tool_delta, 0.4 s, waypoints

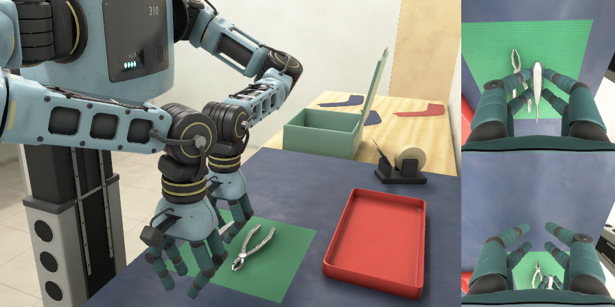R -60 383 505, 0 100 0, -91 0 41, 21, tips 19 -19 131, 19 19 131, -19 19 131, -19 -19 131. L -10 428 713, 0 100 2, -90 -1 44, 16, tips 19 15 130, 19 -17 131, -19 -15 131, -19 13 131. Base. Camera 485, 0 35 94, 100 -1 0

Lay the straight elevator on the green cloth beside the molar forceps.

R500500500t500500500i500500500m500500500r500500500 L501499502501501498485t500484493i500525488m500524488r500479489 B500500500
